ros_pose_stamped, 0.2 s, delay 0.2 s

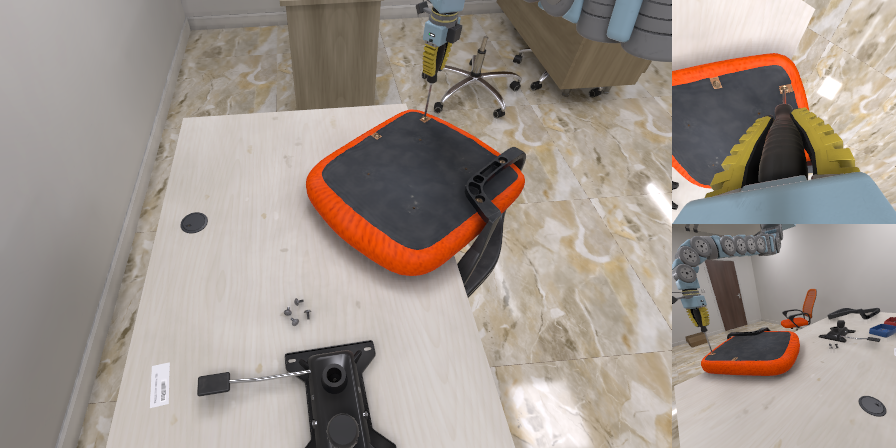R 795 -69 238, 1 0 -100, 36 -93 0, 18. Base. Camera -20 592 854, 57 -25 -78, -43 -90 -2
pose: {position: {x: 0.7949, y: -0.0690, z: 0.2382}, orientation: {x: -0.983, y: -0.182, z: -0.004, w: 0.001}}
gripper: {position: 0.0176}
base: {forward: 0.0000, left: 0.0000, turn_left: 0.000}

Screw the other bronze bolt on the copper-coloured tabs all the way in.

pose: {position: {x: 0.7935, y: -0.0688, z: 0.2425}, orientation: {x: -0.969, y: -0.246, z: -0.001, w: 0.002}}
gripper: {position: 0.0043}
base: {forward: -0.0001, left: -0.0001, turn_left: 0.000}
